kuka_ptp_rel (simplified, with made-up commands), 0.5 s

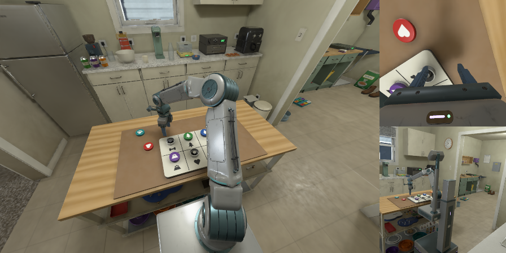R joints 21 41 46 94 -32 60 -29, 591 91 83, -1 0 -100, 89 -45 -1, 74. Torso joints 416. Base. Camera 2 125 652, 69 -22 -69, -30 -95 0

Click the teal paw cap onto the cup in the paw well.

PTP_REL {A1 -23.09, A2 11.25, A3 -10.90, A4 -27.89, A5 4.10, A6 10.21, A7 36.36}
